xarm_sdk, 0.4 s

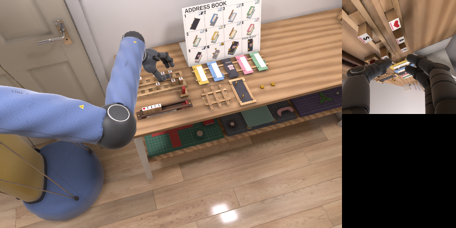R 819 125 95, 64 8 -77, 27 91 32, 32, tips 0 -28 177, 15 27 178, -15 26 178. Base. Camera 667 -683 1067, 10 50 -86, 98 -22 -2
arm.set_servo_cartesian([819.4, 124.6, 95.2, 157.4, 33.9, 150.4])
arm.set_gripper_position(178)
arm.move_thumb(0.0, -27.9, 176.5)
arm.move_index(15.2, 26.7, 177.7)
arm.move_middle(-15.2, 26.2, 177.8)
base.move(0.0, 0.0, 0.0)

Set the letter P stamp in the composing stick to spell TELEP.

arm.set_servo_cartesian([829.7, 145.2, 78.4, 157.4, 34.3, 151.1])
arm.set_gripper_position(177)
arm.move_thumb(0.0, -27.5, 176.7)
arm.move_index(15.2, 26.9, 177.7)
arm.move_middle(-15.2, 26.3, 177.7)
base.move(0.0, 0.1, 0.0)
